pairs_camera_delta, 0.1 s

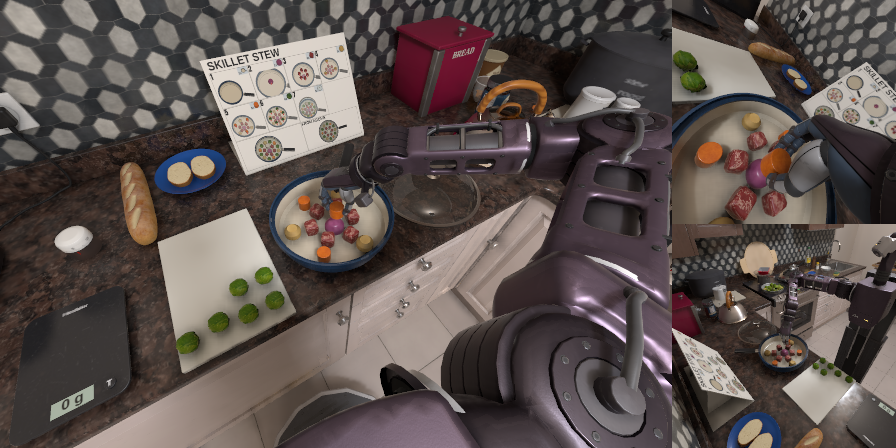R 2 -36 585, 0 62 78, -84 -43 33, 26, tips 12 19 104, 21 57 106, 5 57 105, -8 35 47, -18 35 43. Base. Camera 541, 0 -62 -79

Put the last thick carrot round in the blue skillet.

position x=+46 y=-26 z=+22 rotation rx=+0.5 ry=+2.8 rz=+2.9 grip=-14 thumb thumb_x=+1 thumb_y=+9 thumb_z=-2 index index_x=-2 index_y=-5 index_z=-2 middle middle_x=+0 middle_y=-4 middle_z=-1 ring ring_x=+0 ring_y=+1 ring_z=-1 little little_x=+0 little_y=+0 little_z=+0
